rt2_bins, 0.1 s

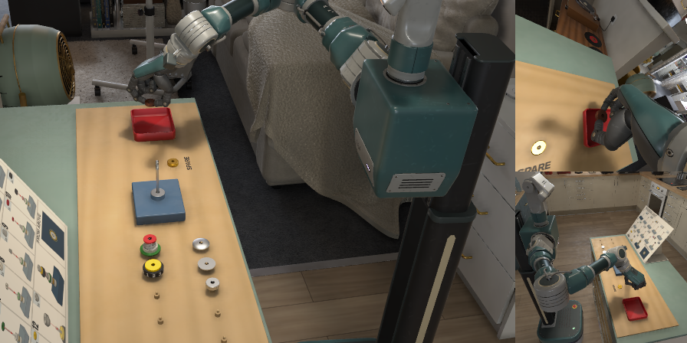R 526 -299 114, 0 0 -100, 91 -41 0, 11, tips 18 29 107, 18 64 108, 6 45 63, -10 43 56, -22 42 51. Base. Camera 504 1054 894, -14 -80 -58, -99 13 7

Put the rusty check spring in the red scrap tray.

0 129 115 120 128 128 112 255 128 128 128 128 128 128 128 128 128 128 128 128 128 128 128 128 128 128
